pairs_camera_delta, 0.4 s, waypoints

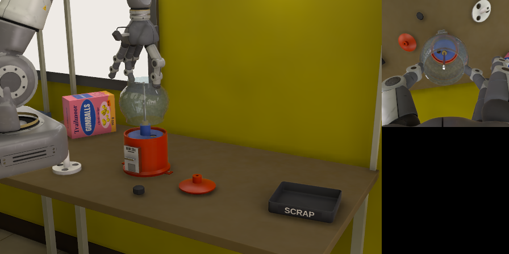R -145 -147 1536, 1 96 30, -71 -20 67, 90, tips 0 -61 176, 30 111 168, 0 52 178, -30 110 169. Camera 591, -1 -96 -29

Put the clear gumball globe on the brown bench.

position x=+8 y=-93 z=-26 rotation rx=-0.3 ry=+1.0 rz=+0.6 grip=-14 thumb thumb_x=+0 thumb_y=+25 thumb_z=-2 index index_x=+0 index_y=-11 index_z=+6 middle middle_x=+0 middle_y=-37 middle_z=-7 ring ring_x=+0 ring_y=-4 ring_z=+2
